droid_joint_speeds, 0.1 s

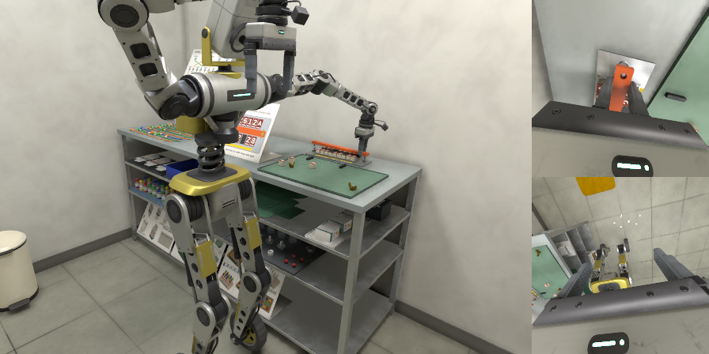R joints 148 39 -115 99 -45 98 -126, 364 -172 1268, 0 0 -100, 0 -100 0, 110. L joints 20 96 -61 49 -59 66 -51, 193 741 909, -4 0 -100, 2 -100 0, 26. Torso joints 464. Base. Camera 839 -754 1326, -60 73 -34, 76 64 2

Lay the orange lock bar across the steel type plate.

[0.00, 0.00, 0.00, 0.00, 0.00, 0.00, 0.00, 0.00, 0.00, -0.03, 0.01, -0.04, -0.02, 0.01, -0.01, 0.91, 0.000, 0.000, 0.000, 0.00]
